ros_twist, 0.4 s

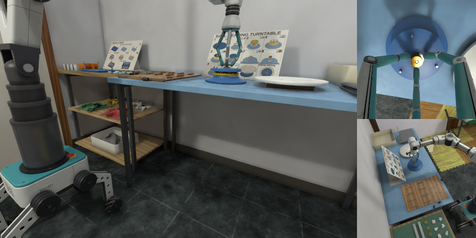R 582 -670 867, 0 0 -100, -28 -96 0, 36, tips 0 -24 199, 21 12 199, -21 12 200. Base. Camera -275 -918 879, 81 49 -33, 52 -85 2

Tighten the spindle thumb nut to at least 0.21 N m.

twist: {linear: {x: 0.000, y: 0.002, z: -0.001}, angular: {x: 0.00, y: 0.00, z: 2.18}}
gripper: {position: 0.035}
thumb: {thumb_x: 0.000, thumb_y: 0.000, thumb_z: 0.000}
index: {index_x: 0.000, index_y: 0.000, index_z: 0.000}
middle: {middle_x: 0.000, middle_y: 0.000, middle_z: 0.000}
cmd_vel: {linear: {x: 0.000, y: 0.000}, angular: {z: 0.000}}
